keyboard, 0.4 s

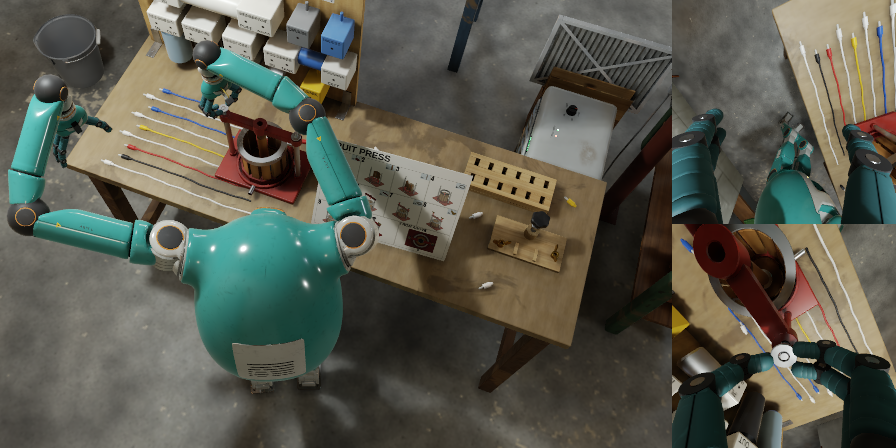R -285 1511 1103, 4 100 3, -78 5 -63, 17, tips 0 -19 130, 12 16 130, -12 15 131. L -635 1456 939, 0 100 1, 72 -1 70, 126, tips 0 75 145, 12 -74 147, -12 -74 147. Base. Camera 1771, 2 90 44, 100 -3 0

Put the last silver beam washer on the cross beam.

R> f3 x15
